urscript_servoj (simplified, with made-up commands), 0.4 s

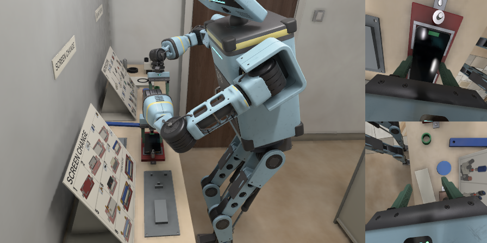R joints 34 83 -35 120 -87 68 -68, 333 -361 883, -3 35 -94, 99 12 1, 76. L joints 71 7 -82 91 -127 94 -10, 383 -38 805, 0 0 -100, -100 2 0, 67. Torso joints 469. Base. Camera 437 1093 1518, -14 -87 -48, -99 13 6
right: servoj([0.5945, 1.4400, -0.6195, 2.0932, -1.5258, 1.1817, -1.1810])
right: rq_move(80)
left: servoj([1.2470, 0.1162, -1.4247, 1.5961, -2.2109, 1.6377, -0.1794])
left: rq_move(99)
set_torso([0.469])
set_base([0.000, 0.000, 0.0000])

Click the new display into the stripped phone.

left: servoj([1.2460, 0.1164, -1.4251, 1.5948, -2.2124, 1.6356, -0.1787])
left: rq_move(64)
set_base([0.000, 0.000, -0.0001])
